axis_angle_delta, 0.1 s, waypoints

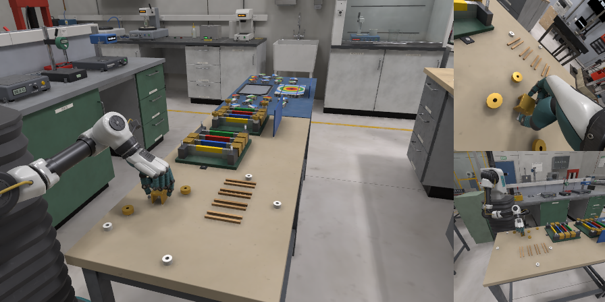R 310 -396 884, 0 0 -100, 36 -93 0, 30, tips 15 16 124, 15 78 125, 6 44 74, -10 40 66, -21 40 59. Base. Camera -246 -981 1381, 77 48 -43, 53 -85 -1

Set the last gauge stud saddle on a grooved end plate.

position: 0.0 0.0 0.1; rotation: 0.30 -0.89 0.35 0.1; gripper: 2.5; thumb: 0.0 0.6 0.0; index: 0.0 -0.5 0.0; middle: 0.0 0.0 -0.1; ring: 0.0 0.0 0.0; little: 0.0 0.0 0.0
base: 0.1 0.0 0.0
